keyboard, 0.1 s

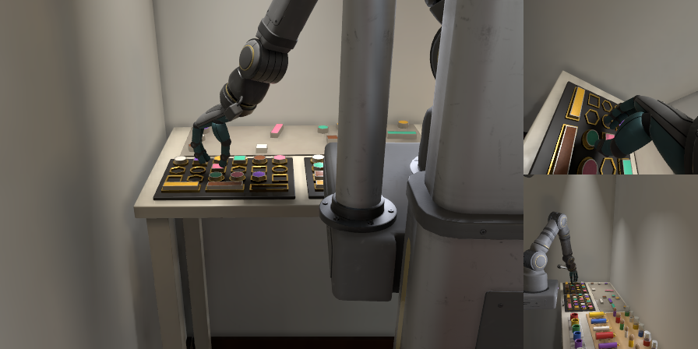R -98 384 903, 0 100 0, -85 0 53, 29, tips 13 19 105, 18 61 106, 4 60 106. Base. Camera 430, -1 42 91, 100 2 0

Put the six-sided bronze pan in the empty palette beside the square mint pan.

> a7 r1 w19 e1 z3
